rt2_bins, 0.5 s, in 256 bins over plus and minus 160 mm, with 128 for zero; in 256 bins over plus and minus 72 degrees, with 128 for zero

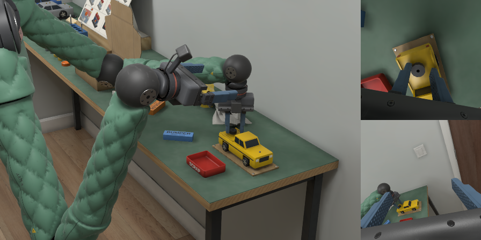R 537 -463 442, 92 33 -20, 29 -93 -21, 110. L 796 -12 73, 1 1 -100, 93 -36 0, 34. Base. Camera 72 -1605 935, 29 86 -43, 95 -32 0

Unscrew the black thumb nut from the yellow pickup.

0 128 127 128 128 128 128 0 128 128 128 128 128 24 178 128 128 128
